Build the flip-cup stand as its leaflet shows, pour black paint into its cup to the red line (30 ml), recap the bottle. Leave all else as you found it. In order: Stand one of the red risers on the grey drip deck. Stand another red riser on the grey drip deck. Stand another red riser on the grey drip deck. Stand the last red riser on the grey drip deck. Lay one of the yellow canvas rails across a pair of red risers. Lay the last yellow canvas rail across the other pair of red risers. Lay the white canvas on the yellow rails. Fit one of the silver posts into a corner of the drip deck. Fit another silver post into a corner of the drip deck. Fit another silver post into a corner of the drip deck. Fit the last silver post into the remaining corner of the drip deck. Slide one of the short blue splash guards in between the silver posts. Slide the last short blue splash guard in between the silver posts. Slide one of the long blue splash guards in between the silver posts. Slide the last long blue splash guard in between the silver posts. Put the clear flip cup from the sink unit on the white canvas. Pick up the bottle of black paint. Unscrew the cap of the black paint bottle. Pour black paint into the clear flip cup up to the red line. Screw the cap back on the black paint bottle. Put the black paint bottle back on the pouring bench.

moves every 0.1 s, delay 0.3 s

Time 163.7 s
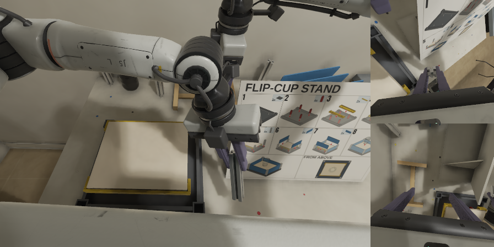C556 R524589344500600500495500400115e582517297 L529595285538590479587457476024e428532308 E503556

L493495497484467514500e502487500
L492495496484467514500
L491495494485467515500
L491496493486467516500
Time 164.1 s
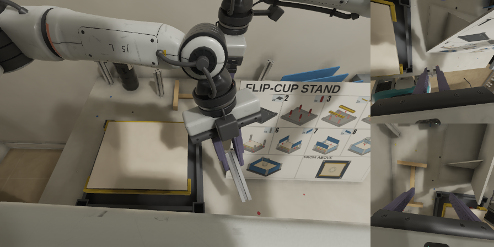C556 R524589344500600500495500400115e582518297 L526593285532591473592477531024e429529308 E503556

L492495491487468517500
L491495490487468517500
L490495488488467517500e501484498
L488496486488467518500e500481497
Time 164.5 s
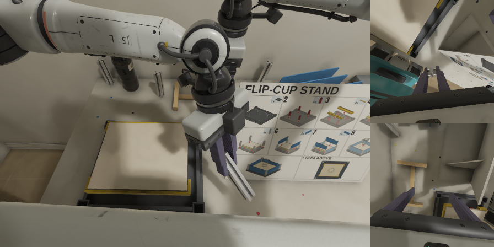C556 R524590344500600500495500400115e582518297 L522592282525591467567508574024e430526308 E503556

L487495483489467518500e500484497
L487495482490467519500e499484497
L487496483490467520500e501482496
L488497484491468520500
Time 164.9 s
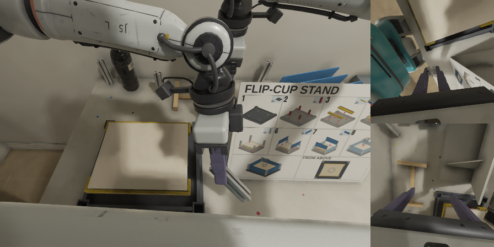C556 R524590344500600500495500400115e582518297 L517590276519590462518535592024e431518307 E503556

L490498486492468520500
L491499487492468521500
L492500489493468522500
L493501491494468522500
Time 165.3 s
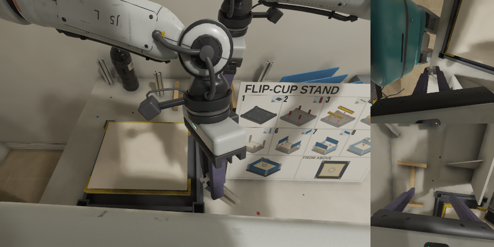C556 R524590344500600500495500400115e582518297 L512589269512589457461544581024e431511305 E503556

L494502493494468522500
L495503494495469522500
L497503496496473520500
L498503497497478517500
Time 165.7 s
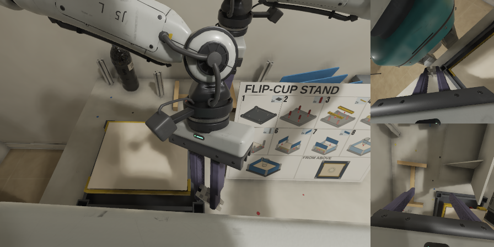C556 R524590344500600500495500400115e582518297 L508589264505587452416530545024e434504303 E503556

L498503499499484512500
L499502500500491507500
L500500500500496503500
hold
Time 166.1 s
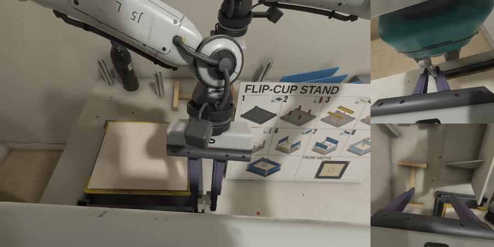C556 R524590344500600500495500400115e582518297 L507590263500585448400505508024e439500302 E503556

hold
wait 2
L497515499504500496500
L494528498508500492500e493495498
L495525497508499492500e494494498
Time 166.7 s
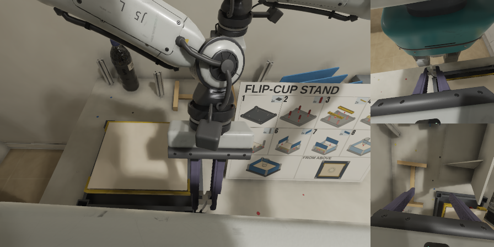C556 R524590344500600500495500400115e582518297 L507591263499585448400500502024e441499301 E503556

L497516498505499495500e497497499
L498510499502500498500
L499506499
L499503499
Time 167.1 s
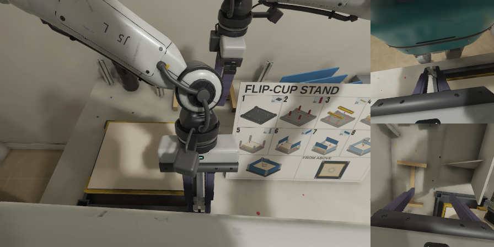C556 R524590344500600500495500400115e582518297 L505600262507589455400509502024e439498301 E503556

L499501498
L497501497500500500500
L495501496
L497501497498500502500
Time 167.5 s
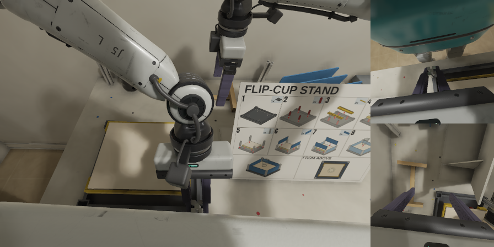C556 R524590344500600500495500400115e582518297 L505603261509590457401511502024e439498301 E503556

L499501500497500504500
L501502502495501506500
L502503503494501508500
L503503504494500508500
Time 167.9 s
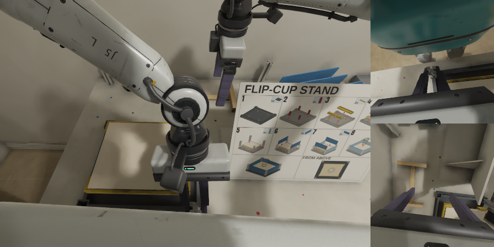C556 R524590344500600500495500400115e582518297 L504603261510590457401512502024e438498301 E503556

L503502504495500507500
L502501503497500504500
L500500501499500502500
hold
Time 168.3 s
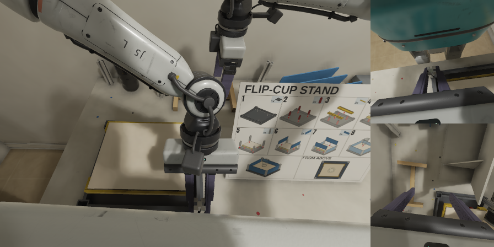C556 R524590344500600500495500400115e582518297 L506604262502587450400503502024e442503303 E503556

L499500500
hold
L499503500
L499505500
L499506501
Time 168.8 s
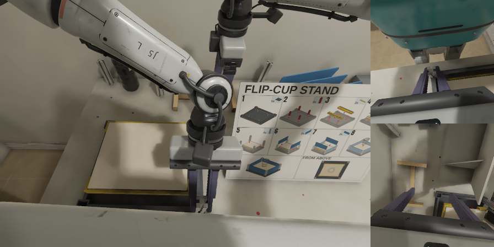C556 R524590344500600500495500400115e582518297 L507604263499585448400500502024e444505303 E503556

L500505501
L500506501
L500506501
L499506501
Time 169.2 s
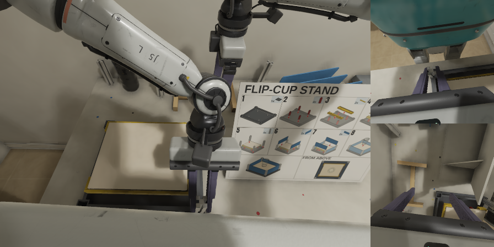C556 R524590344500600500495500400115e582518297 L507606263499585448400500502024e445506304 E503556

L499505501501501501500
hold
L500500500500500500500
L499500501
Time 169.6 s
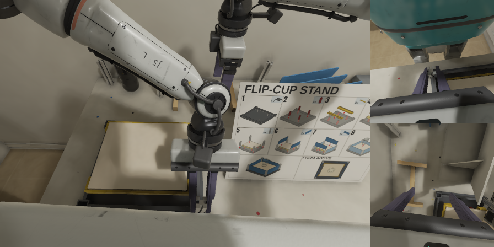C556 R524590344500600500495500400115e582518297 L507608263499585447400500502024e446508304 E503556

hold
hold
hold
hold
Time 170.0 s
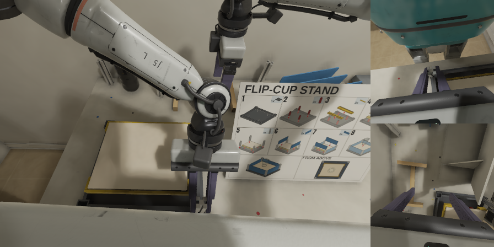C556 R524590344500600500495500400115e582518297 L507608263499585447400500502024e446508304 E503556

L500500500501500501526
hold
L499500501
L499500501
hold
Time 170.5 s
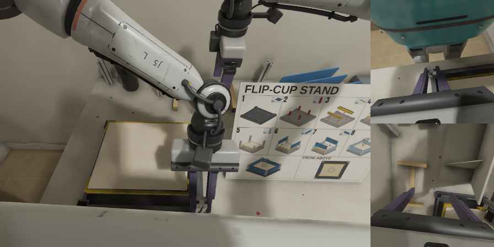C556 R524590344500600500495500400115e582518297 L507608263499585448400500502024e446508304 E503556

hold
R500497500
R500489500
R500478500 L500497500
R500466500 L500487499
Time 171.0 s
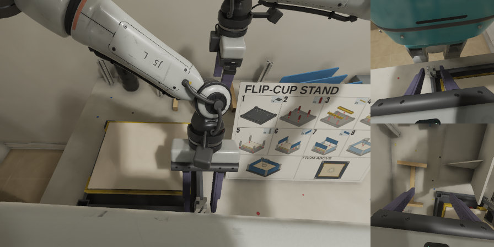C556 R524590344500600500495500400115e582518297 L507608263498585448400499502050e446508304 E503556

R500457500 L500475500500501500500
R501449500 L498463502500503500500
R507446498 L492459509500509500500
R519449495 L479467525499521500500
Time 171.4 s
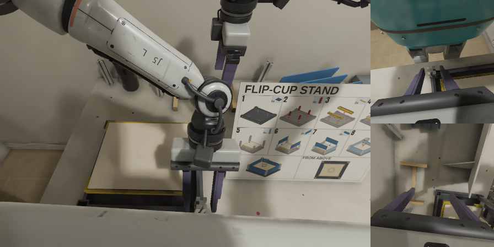C556 R524581344500600500495500400115e582514296 L507606263498585448400499502050e446506304 E503556

R532460493 L467477540499530501500
R544478492 L461484549499531501500
R548494490 L459487552499531501500
R543504490e534503482 L458489554500533501500
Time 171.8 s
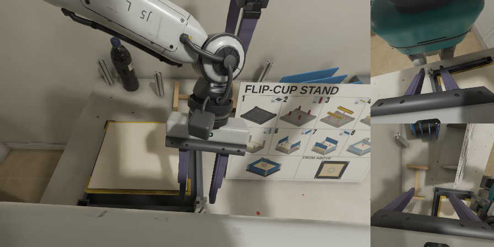C556 R528558343500600500495500400115e582504293 L502590269490586449402500518050e441500302 E503556

R534507492 L458489556500535501500
R523505495 L458489556500536501500e494496498
R513504498 L458489557500536501500
R505502499 L459489558501537501500
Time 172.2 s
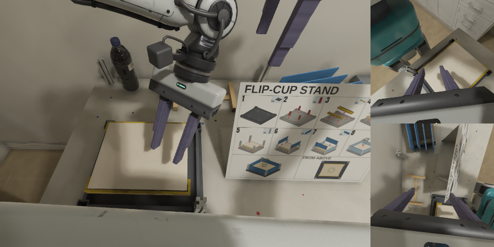C556 R547553339500600500495500400115e597503285 L485584291468585459421500561050e437501302 E503556

L459489558501537501500
L460489557500536501500
L461489557500536501500e475493493
L462489558501537501500
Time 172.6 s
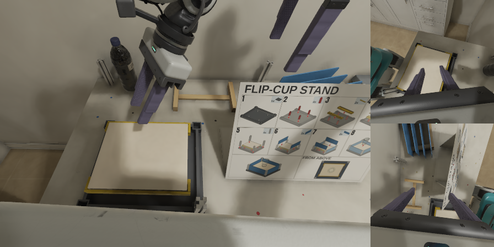C556 R553555337500600500495500400115e602505282 L467578315451585481463500593050e433500302 E503556

L463489558501537501500
L463489558500536501500
L464489558500536501500
L465489557501536501500
